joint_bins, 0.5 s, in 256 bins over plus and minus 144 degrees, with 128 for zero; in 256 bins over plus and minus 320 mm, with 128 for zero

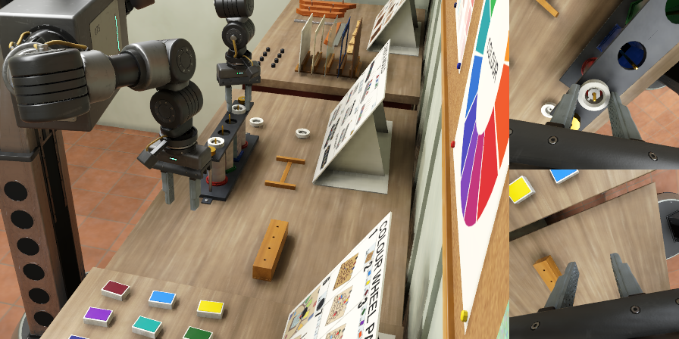R joints 129 61 -123 133 -79 14 85, 381 -391 182, 0 0 -100, -96 29 0, 44. L joints 110 21 -112 123 -68 8 -61, 430 148 133, 0 0 -100, -95 -32 0, 39. Torso joints 719. Base. Camera 600 -1370 860, -7 85 -52, 100 9 2

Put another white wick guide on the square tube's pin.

128 128 128 128 128 128 128 102 128 128 128 128 128 128 128 134 128 128 128 128
